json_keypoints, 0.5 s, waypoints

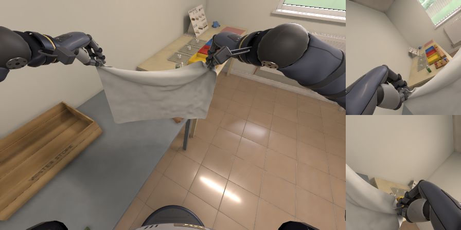R 552 -125 472, 45 14 -88, 84 27 47, 0, tips 15 40 125, 23 51 126, 3 50 126, -12 47 122, -27 49 109. L 549 245 473, 46 -13 -88, -85 24 -47, 0, tips 15 -44 122, 22 -54 125, 4 -55 124, -13 -51 122, -28 -53 110. Base. Head 0 50. Camera 127 2 704, 64 0 -77, 0 -100 0
{"right": {"points": [498.4, -142.5, 577.8, 543.7, -128.0, 467.1, 560.5, -122.5, 476.5], "thumb": [14.7, 39.7, 125.2], "index": [22.8, 51.0, 125.9], "middle": [3.2, 50.2, 126.1], "ring": [-12.5, 47.2, 121.8], "little": [-27.3, 48.9, 108.7]}, "left": {"points": [494.2, 260.5, 578.4, 540.5, 247.2, 468.1, 557.4, 242.4, 477.5], "thumb": [15.2, -44.4, 121.9], "index": [21.8, -54.4, 125.1], "middle": [3.8, -55.0, 124.2], "ring": [-12.8, -51.4, 121.8], "little": [-28.0, -53.2, 109.6]}, "base": [0.0, 0.0, 0.000], "head": [0.001, 0.873]}

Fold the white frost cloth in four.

{"right": {"points": [498.5, -144.7, 577.8, 543.7, -129.9, 467.1, 560.5, -124.5, 476.5], "thumb": [17.4, 60.1, 116.9], "index": [20.0, 38.8, 121.5], "middle": [4.5, 44.7, 123.1], "ring": [-12.4, 47.6, 121.7], "little": [-27.3, 48.8, 108.7]}, "left": {"points": [496.0, 258.0, 578.1, 541.5, 245.1, 467.4, 558.9, 240.1, 477.0], "thumb": [17.0, -54.1, 117.9], "index": [20.8, -46.5, 122.1], "middle": [4.7, -53.1, 123.9], "ring": [-12.8, -52.0, 121.7], "little": [-28.0, -53.1, 109.6]}, "base": [-13.5, -1.0, 0.146]}
